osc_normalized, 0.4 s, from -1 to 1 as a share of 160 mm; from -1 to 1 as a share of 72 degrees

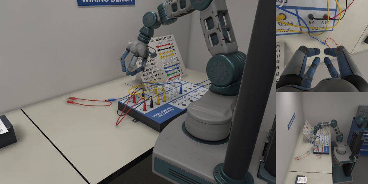R 522 -189 987, 33 26 -91, 76 49 42, 23, tips 0 -21 158, 21 0 158, 0 21 157, -21 0 158. Base. Camera -93 601 1317, 53 -75 -41, -82 -58 0

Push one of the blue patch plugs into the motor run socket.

[0.260, 0.184, -0.162, -0.092, -0.157, 0.321, 0.71, 0.000, 0.000, 0.000, 0.000, 0.000, 0.000, 0.000, 0.000, 0.000, 0.000, 0.000, 0.000, 0.000, 0.000, 0.000]
